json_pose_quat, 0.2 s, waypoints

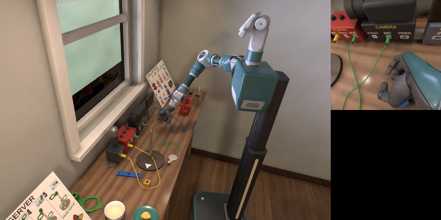R 475 -186 75, -10 73 -67, 90 -23 -37, 9, tips 18 30 106, 18 64 108, 6 44 74, -10 40 66, -21 39 59. Base. Camera 410 1136 1006, 4 -85 -52, -99 -8 6
{"arm": {"position": [0.475, -0.186, 0.075], "rotation": [0.362, -0.763, -0.506, -0.177], "gripper": 0.009, "thumb": [0.018, 0.030, 0.106], "index": [0.018, 0.064, 0.108], "middle": [0.006, 0.044, 0.074], "ring": [-0.010, 0.040, 0.066], "little": [-0.021, 0.039, 0.059]}, "base": [0.000, 0.000, 0.000]}

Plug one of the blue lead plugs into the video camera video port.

{"arm": {"position": [0.459, -0.204, 0.066], "rotation": [0.289, -0.695, -0.619, -0.223], "index": [0.018, 0.065, 0.108], "little": [-0.022, 0.039, 0.059]}}
